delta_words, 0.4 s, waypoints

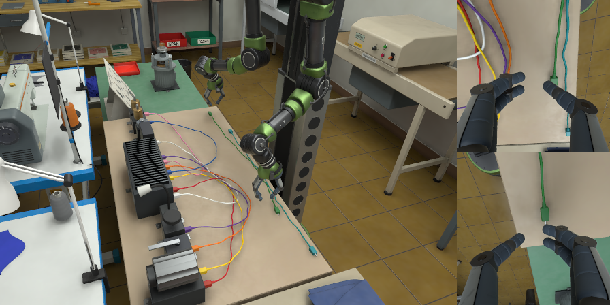R -48 902 1757, -6 100 6, -95 -3 -31, 28, tips 0 -23 146, 12 22 146, -12 22 146. L 178 904 1000, -3 100 -8, 100 3 5, 28, tips 0 23 145, 12 -22 146, -12 -22 146. Base. Camera 1768, 2 58 82, 100 -4 0

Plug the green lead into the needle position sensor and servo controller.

R right 8 down 1 away 4 cw 2 open 1t500500500i500500500m500500500 L right 9 down 1 near 4 ccw 2 tipright 1 open 1t500500500i500500500m500500500 B500500500
